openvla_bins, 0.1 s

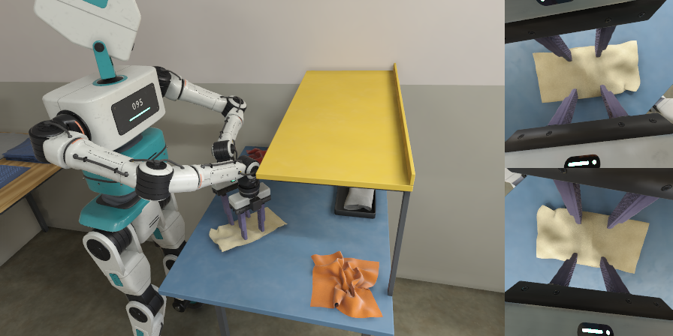R 2 215 1220, 7 84 54, 85 -33 41, 56. L -47 178 1290, 20 92 33, -85 33 -41, 56. Base. Camera 841, -9 -85 -52

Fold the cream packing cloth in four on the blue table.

128 130 129 128 128 128 112 128 131 129 128 128 128 112 128 128 128
